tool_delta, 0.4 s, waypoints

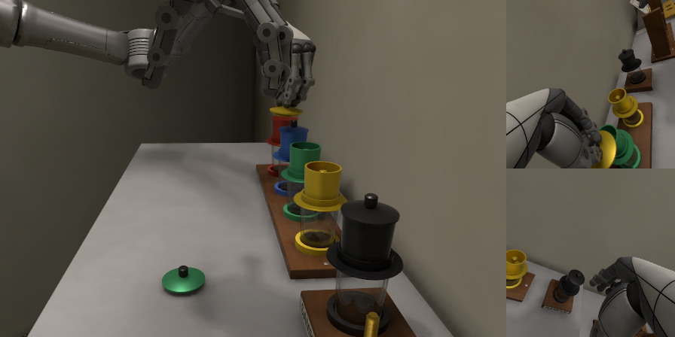R -38 48 411, 0 100 0, 97 0 -22, 104, tips 9 -10 133, 25 112 135, 7 113 135, -11 113 131. L 61 120 741, 5 100 -5, -73 7 68, 4, tips 17 -40 134, 25 -60 135, 7 -61 135, -11 -46 60. Camera 344, 1 32 95, 100 -2 0

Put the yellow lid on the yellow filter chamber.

R500500500500500500500t500500500 L552410517501500500496t499490497i499506498m500505498r500501501
